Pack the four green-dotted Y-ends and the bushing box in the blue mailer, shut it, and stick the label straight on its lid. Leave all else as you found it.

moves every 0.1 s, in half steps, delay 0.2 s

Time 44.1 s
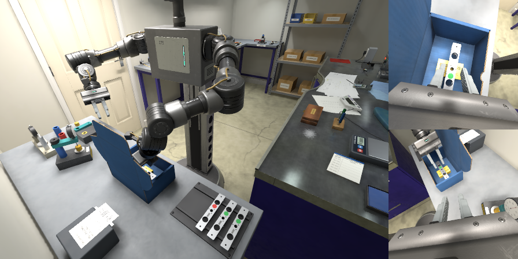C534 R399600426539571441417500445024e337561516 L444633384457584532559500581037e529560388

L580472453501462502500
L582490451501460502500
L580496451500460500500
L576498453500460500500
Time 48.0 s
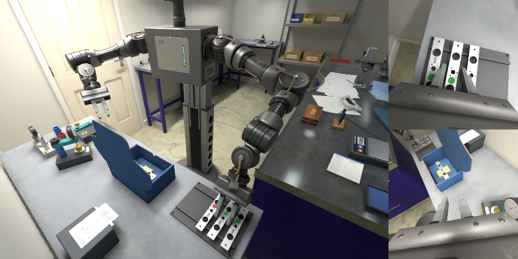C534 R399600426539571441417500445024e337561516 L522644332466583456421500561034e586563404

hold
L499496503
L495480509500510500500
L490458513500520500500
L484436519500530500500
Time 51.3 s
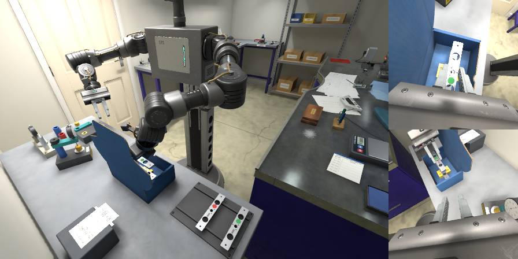C534 R399600426539571441417500445024e337561516 L443624385455583534559500580025e530555387

L500562500
L499550498498500501500
L500538500
L501528502499500498512
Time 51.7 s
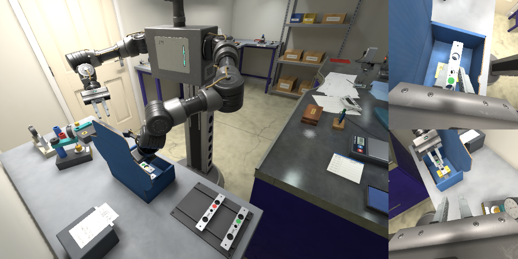C534 R399600426539571441417500445024e337561516 L443632385455583534560499580025e528559388

L501514502
L500504500
hold
L502494499
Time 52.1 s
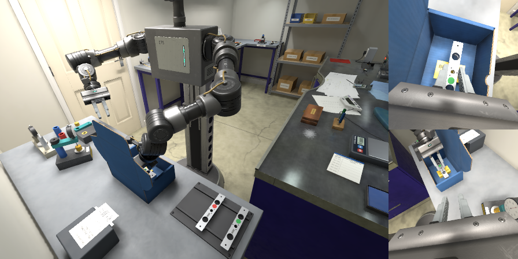C534 R399600426539571441417500445024e337561516 L443638385456583534560499580030e527562389

L507472497
L514444492500498500505
L534424482500490500500
L555422470500482500500
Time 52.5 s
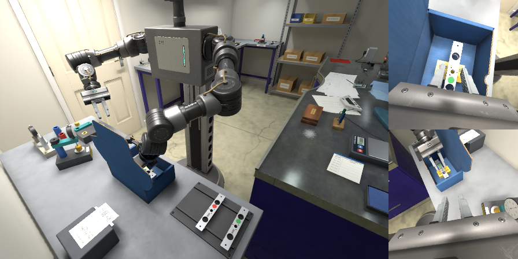C534 R399600426539571441417500445024e337561516 L443636385456583533560499580037e528561389

L575442455501472502500
L585468447501464502500
L590490445500460500500
L588496444500460500500e598492519
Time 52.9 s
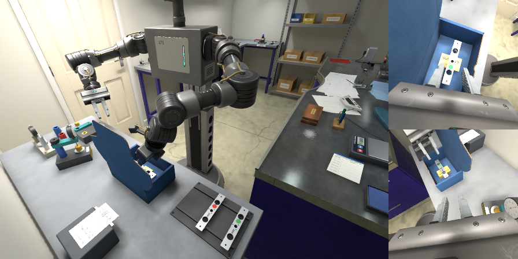C534 R399600426539571441417500445024e337561516 L453622379452583528550500587042e541555387

L588500446500460500500e593496524
L588496446501458502500
L588498446500458500500
L588498446500460500500
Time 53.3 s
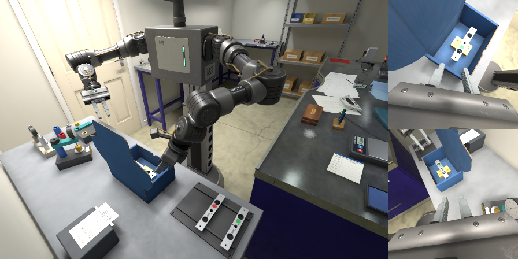C534 R399600426539571441417500445024e337561516 L471620368446583513524500597042e561554391

L588500446500460500500
L588498444498460501500
L590498445498460501500
L592498444500460500500
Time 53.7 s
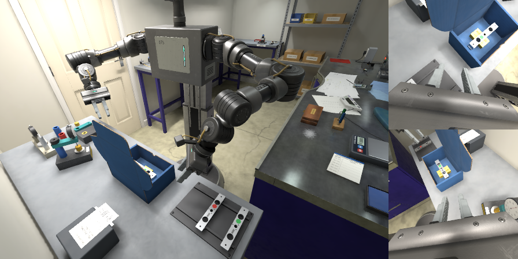C534 R399600426539571441417500445024e337561517 L489620357444583497495500600042e576554397

L590498445500460500500
L588500446500460500500
L585506449500458500500
L578510452498458501500
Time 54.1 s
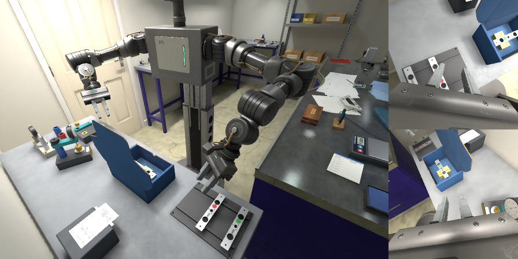C534 R399600426539571441417500445024e337561517 L507620345447582481467500594042e587553402

L567520457498458501500
L558528462500460500500
L550538468500460500500
L542542471499462498500
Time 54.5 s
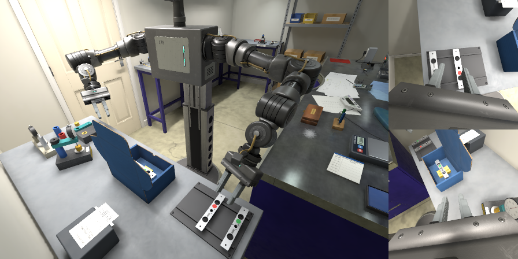C534 R399600426539571441417500445024e337561516 L522621337453582468444500583042e593553407

L530538478500468500500
L518530486500476500500
L510516494
L504506499
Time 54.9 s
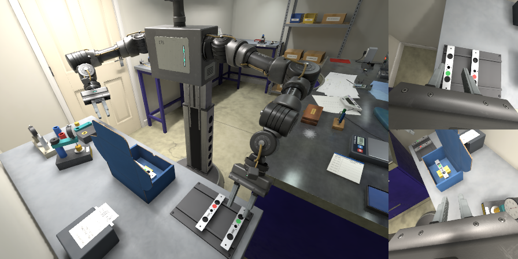C534 R399600426539571441417500445024e337561516 L532629330463582457424500565042e594556408

hold
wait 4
L498498501
hold
hold
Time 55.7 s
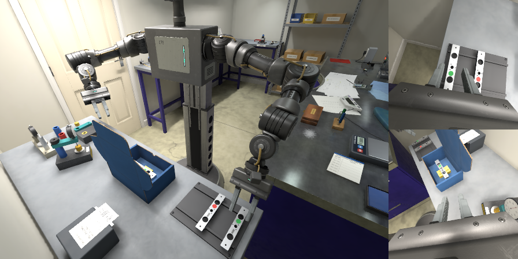C534 R399600426539571441417500445024e337561516 L533632329467582454419500559042e593557408

hold
L497518497498498501500
L494536491e486510491
L491548488
L490544487
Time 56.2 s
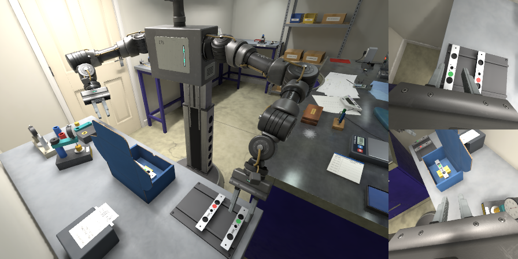C534 R399600426539571441417500445024e337561516 L533634328467582453419500558042e593557408

L492540490
L494532491
L496516495
L497506499
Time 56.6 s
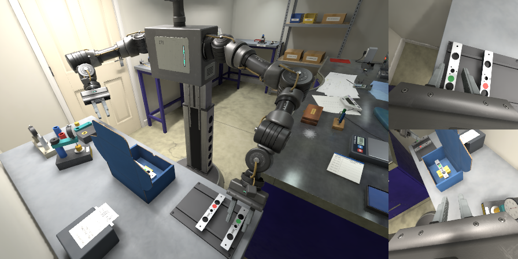C534 R399600426539571441417500445024e337561516 L531642326467582453419500558042e589561405

hold
L500500500500500500472
hold
hold
hold
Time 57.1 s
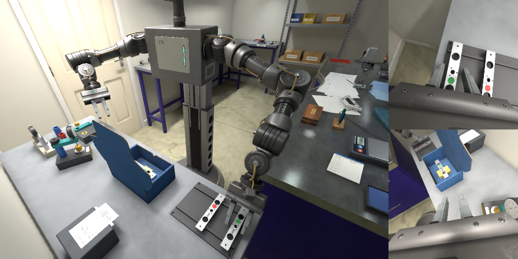C534 R399600426539571441417500445024e337561516 L531644325467582453419500558042e587562405

hold
hold
L501496502500502500500
L495478509500510500500
L489458515500520500500
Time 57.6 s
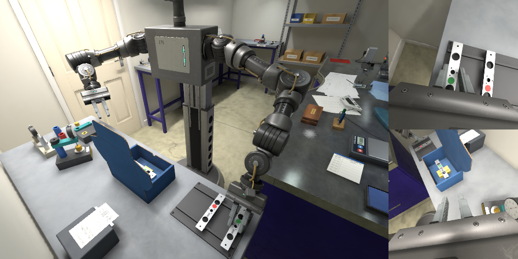C534 R399600426539571441417500445024e337561516 L531644325467582453419500558025e587562404

L479436523500530500500
L471426531500536500500
L463426536500540500500
L453436540500542500500
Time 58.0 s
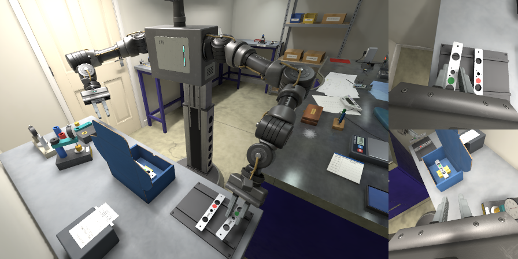C534 R399600426539571441417500445024e337561516 L528635329460582459429500570025e590559405

L444450544502542499500
L435462547502542499500
L422478552500540500500
L412490556500540500500
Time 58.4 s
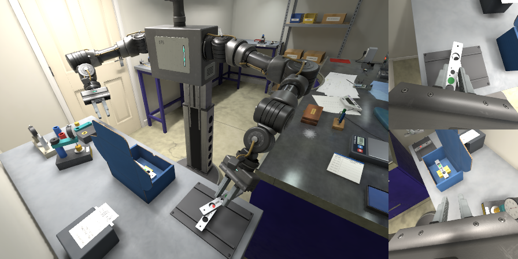C534 R399600426539571441417500445024e337561516 L518623337450582472451500587025e590553405

L405496559500540500500
L401500560503542501500
L402504562501542502500
L402504562500540500500e438502468
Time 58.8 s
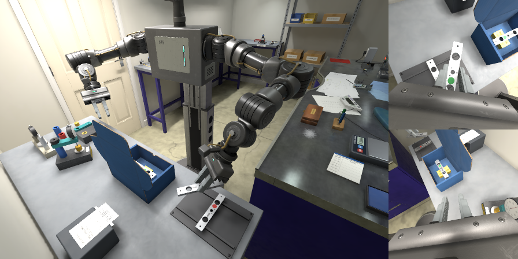C534 R399600426539571441417500445024e337561516 L501621348445582487478501597025e584553401

L404502561500540500500
L403500560500540500500
L406504561500540500500
L406504561500540500500
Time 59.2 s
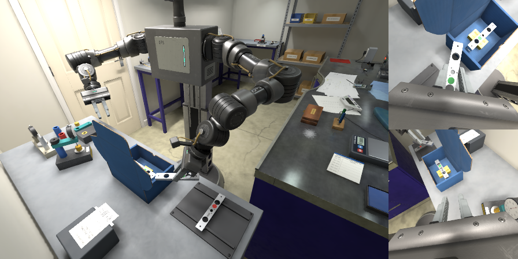C534 R399600426539571441417500445024e337561516 L481622361443582504507500600025e572554395

L408504560500540500500
L406502561500540500500
L408500560500540500500
L413502558500538500500
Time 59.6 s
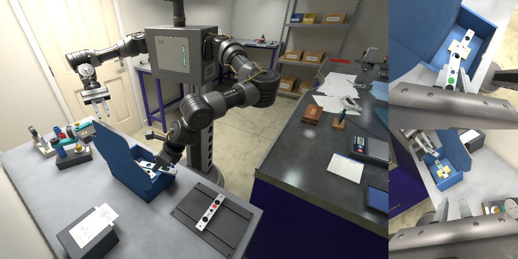C534 R399600426539571441417500445024e337561516 L461623373446582519534500594025e555555389

L428502546500530500500
L447500534500522500500
L473500519500512500500
hold
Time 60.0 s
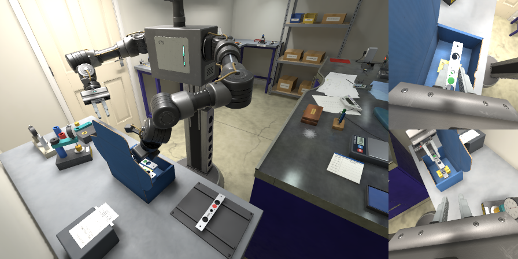C534 R399600426539571441417500445024e337561516 L446624383452582531555500584025e535555387

hold
hold
hold
R498498490500498500496 L500522500
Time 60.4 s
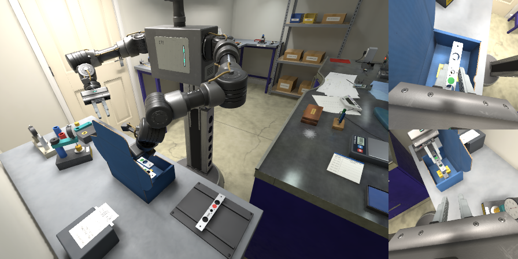C534 R399600426539571441417500445024e337561516 L443624385454582534559500581025e530554387

R498498479501494502500 L500542500
R499496464503490501500 L502552499
R498496456503486503500 L501542497
R497494448503484503500 L502532499
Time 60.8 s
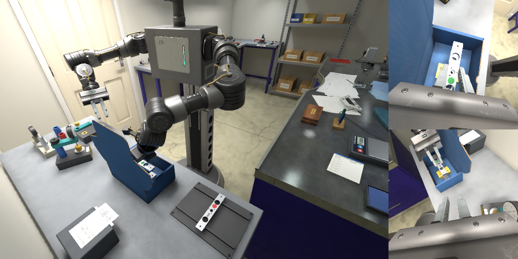C534 R399600424540571442418500442020e338561515 L443629385454582534559500581025e530557388

R496494446503484503500 L500522500500502500512
R497492443503482503500
R494492442503482503500 L502500499500500500500
R494494442504482505500 L516478492
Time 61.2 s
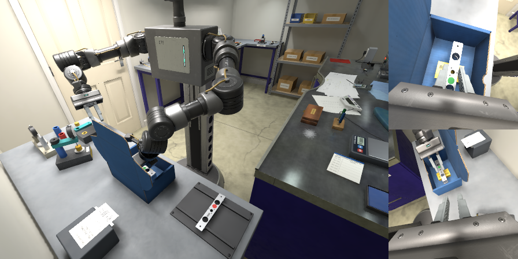C534 R398599413545573449425500434020e341558505 L443635385454582534560500580029e529560388

R497494443503484503500 L532454479500500500483
R497494449501486504500 L550432463
R498494458501488504500 L563424454
R496496469501490504500 L572424442501500502500
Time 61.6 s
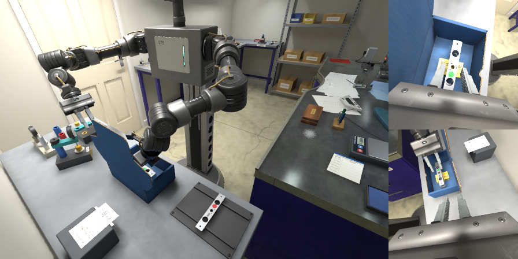C534 R397598403549575456433500426020e349552492 L446631383454582534559500580037e531558388

R498496479501494502500 L575434434
R498498490 L577446429
L578450424e510436498
R498500501500500500500 L577454422502500499500e494426500
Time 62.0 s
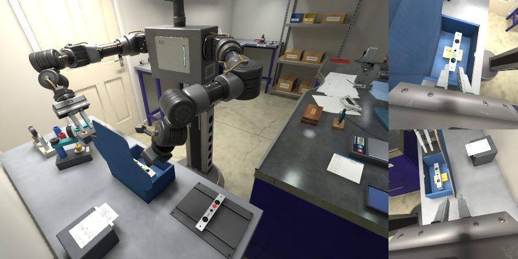C534 R397597395551576461439500421020e355547484 L462615370453582534560500580020e540548387

L568454422e469430504
L538462412503500501500e415454503
L499472406501500502500e376488508
L468484420e377522510
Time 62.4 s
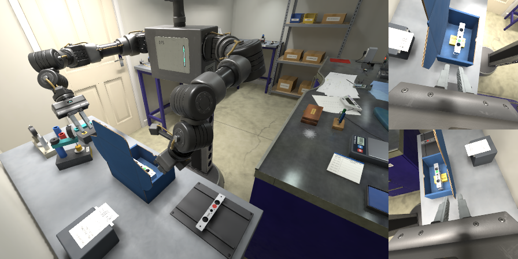C534 R396597395551576461439500421020e355546484 L476606354453581535559500581020e539534387

L456496449497502499500
L468504478
hold
L501504502500500500500
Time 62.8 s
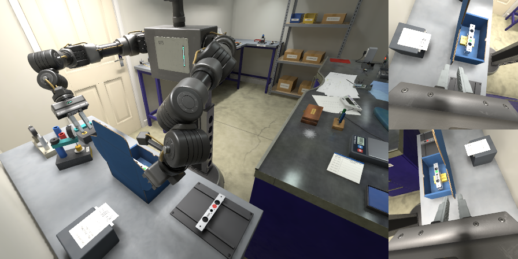C534 R396597395551576461439500421020e355546484 L471603340453581535560500580020e517536388

L501502502
hold
hold
hold
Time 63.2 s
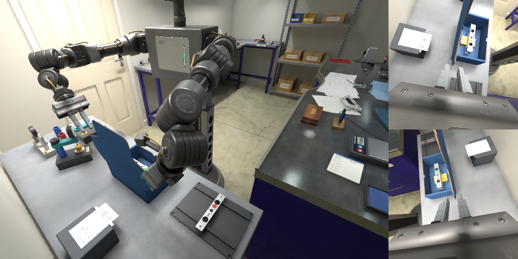C534 R397597395551577461439500421020e355546484 L471603340453581535560500580020e515538389

R510514494 L494512507
R521526487 L487524511e510500498
R529540480 L481536516
R525540477 L478538515
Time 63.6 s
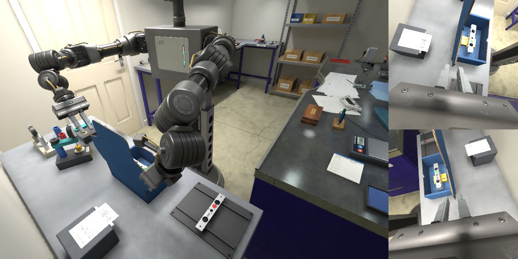C534 R398598394551576461439500421020e356547483 L470605340453581535560500580020e515538389

R524538480500498500500 L481536516
R518528486 L485526512
R510514494 L492512507
hold
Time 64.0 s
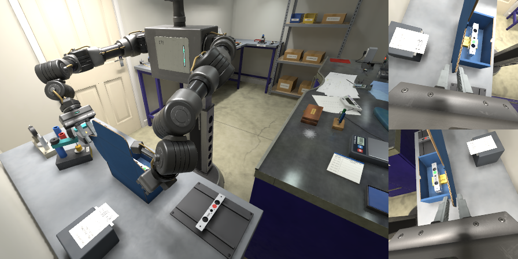C534 R403606390552577461440500420020e360551479 L466612343453581535560500580020e516540389

R500500500
R500500500500500500480 L500500500500500500480
hold
hold
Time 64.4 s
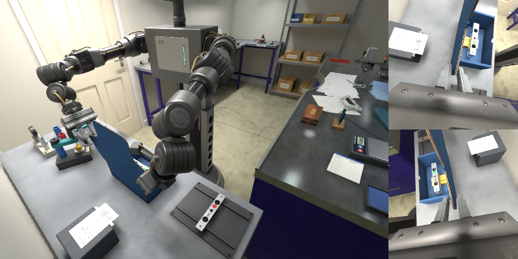C534 R404607390551576461440500420020e362552478 L465613344453581535560500580020e516541388

hold
hold
hold
R500498500500502500500 L501500502500498500500
R501498504500510500500 L501500504500490500500
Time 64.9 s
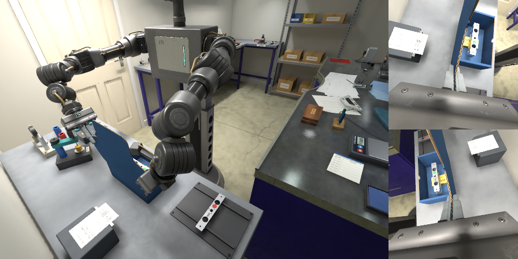C534 R404608390552577461440500420002e362552478 L465613344453581536560500580002e516541389

R505498507500518500500 L505500507500482500500
R508500510500528500500 L507502512500472500500
R510500509500534500500 L508502516500466500500
R512500508500536500500 L509502518502464499500
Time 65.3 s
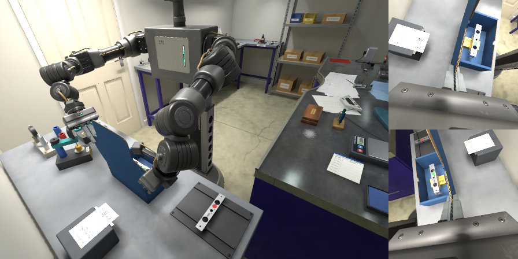C534 R404608390549577458435500424002e360554480 L465613344451581532555500584002e520539388

R512500508500536500500 L507502519503462501500
R511500506500538500500 L505502517503462501500
R513498506500538500500 L505502517501462502500
R512498504500538500500 L503502518501462502500
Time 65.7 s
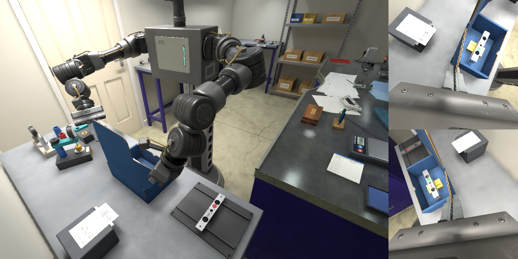C534 R406608392535577446417500445002e356559485 L467613348445582517530500596002e541539387

R514498503499536498500 L503502518503462501500
R515500505501536497500 L501502519503462501500
R515500505502536499500 L501502519503462501500
R514500503502536499500 L498502518500464500500
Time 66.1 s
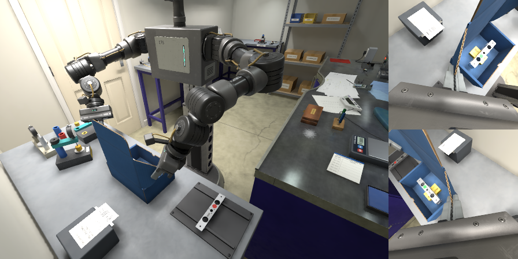C534 R408607393522576439406499466002e357561485 L468613351442581503507501600002e555543389

R515500500502536499500 L498500518500464500500
R515502500502538499500 L497500519501462502500
R515500500502536499500e540476460 L496502517501464502500
R515500500502536499500e543460457 L494502517500464500500
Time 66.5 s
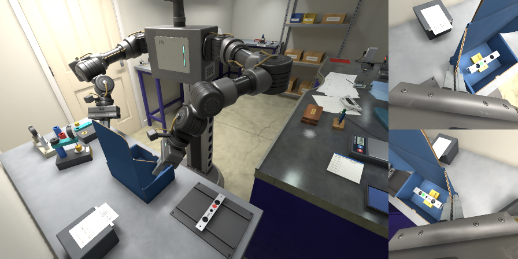C534 R411607394506576436400500491002e362561480 L467613355443581488480501598002e562545390

R514500499502536499500e549450455 L491502516500464500500
R514502499502538499500e557452454 L491502516500462500500
R514500497502536499500e560454457 L491502514500464500500
R514500497502536499500e570452460 L489502515500464500500
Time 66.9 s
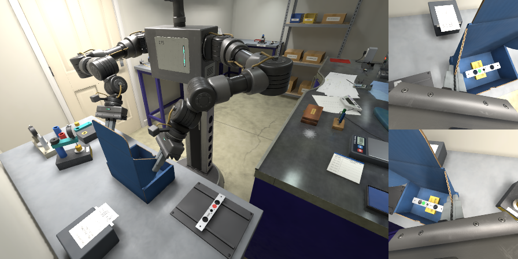C534 R414607394489576436401500517002e371554471 L466613358447581473455500589002e562546390

R514500497502536499500e570450460 L488502513500464500500
R511500496502530499500e563456469 L489502511500470500500
R507500497502522499531e548460481 L492502507502478499500
L495502504499488498500
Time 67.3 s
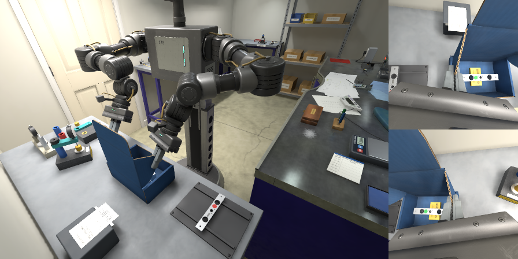C534 R417607393473576441409500542002e384545463 L464613361456581461434500575002e556546389

hold
R500498500500500500500
L499502498502500499500
hold
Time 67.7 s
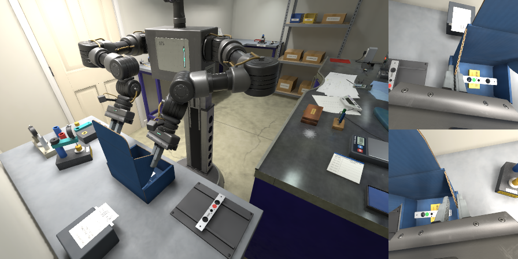C534 R418607393467577445414500551026e391540460 L463613362460581456426500568002e552546388

R502500499500498500500 L500504500500498500500
R507502497498492501500e496486501 L499504503498492501500
R516502496495482504500e494476502 L496506506496486501500
R522504496491472506500e485476506 L495506509495482504500
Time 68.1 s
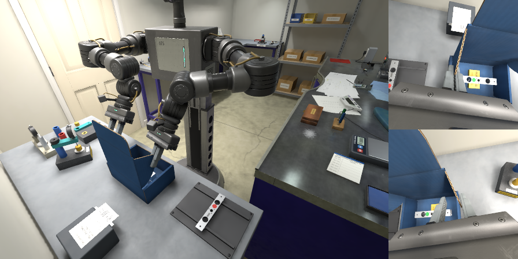C534 R418607393467576444414500551033e391540460 L463613362460581456426500567002e552546388

R526508501490466506500e474492510 L496508512490480508500
R524508506488464507500 L498510512488484509500
R521508509486464508500 L498512512487490511500
R518510514487466510500 L501514513484496513500
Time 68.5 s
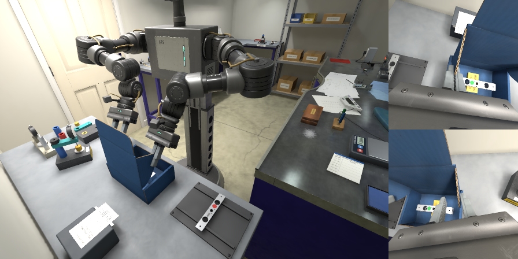C534 R422608392475572436406499535033e388536462 L463614364463577448419500558002e548547387

R514512518485466510500 L503516512482498514500
R512516519485464510500 L504518511481500516500
R509518518485466510500 L504518511481502516500
R507516517488472509500 L503516512484502513500e559556520
